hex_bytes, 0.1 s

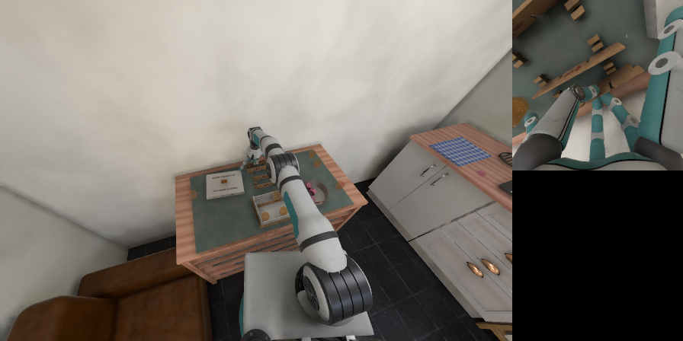R -10 851 776, -3 100 7, -37 -7 93, 4, tips 0 -9 147, 113 -37 129, 7 9 148, -6 7 148, -111 -36 131. Base. Camera 899, 0 77 64, 100 0 0

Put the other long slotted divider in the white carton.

8048017F1800800800FFF8007F37FE8008008007F77F080C7FB8077F4800800800800800800
